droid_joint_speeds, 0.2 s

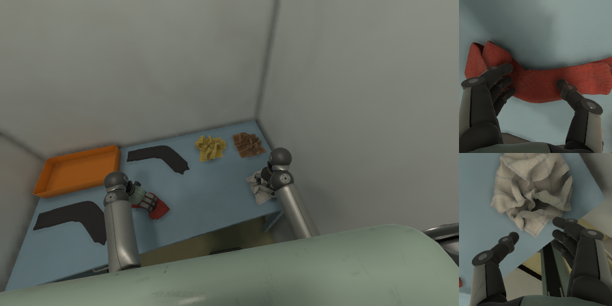R joints -6 5 -7 111 18 -105 115, 423 -234 905, 2 1 -100, -57 -82 -1, 57, tips 0 -38 145, 23 37 147, 0 37 147, -23 37 147. L joints 4 0 21 87 -9 -92 -124, 460 360 821, -1 -3 -100, 36 93 -3, 76, tips 0 45 145, 23 -46 146, 0 -48 147, -23 -43 146. Torso joints 909. Base. Head -9 54. Camera 125 -11 1625, 58 -9 -81, -15 -99 0

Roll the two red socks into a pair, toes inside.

[0.00, 0.00, 0.00, 0.00, 0.00, 0.00, 0.00, 0.55, 0.000, 0.000, 0.000, 0.000, 0.000, 0.000, 0.000, 0.000, 0.000, 0.000, 0.000, 0.000, 0.00, 0.00, 0.00, 0.00, 0.00, 0.00, 0.00, 0.47, 0.000, 0.009, 0.000, 0.000, 0.007, 0.000, 0.000, 0.008, 0.000, 0.000, 0.008, 0.000, 0.000, 0.000, 0.000, 0.00, 0.00, 0.00]
